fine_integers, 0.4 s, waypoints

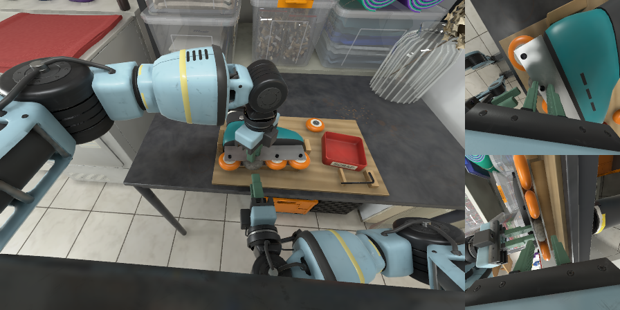R 434 -38 777, 98 11 -14, -15 0 -99, 34. L 510 -32 803, -1 -1 -100, 81 -58 0, 18. Base. Camera 215 5 1207, 58 4 -81, 7 -100 0
43388,-3848,77715,-13609,12347,-10523,3412,50981,-3246,80251,27914,14364,-155,1776,0,0,0

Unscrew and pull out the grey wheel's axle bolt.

43401,-3842,77727,-13608,12347,-10524,3412,51010,-3267,80247,31410,326,-49,1776,-9,-16,-3
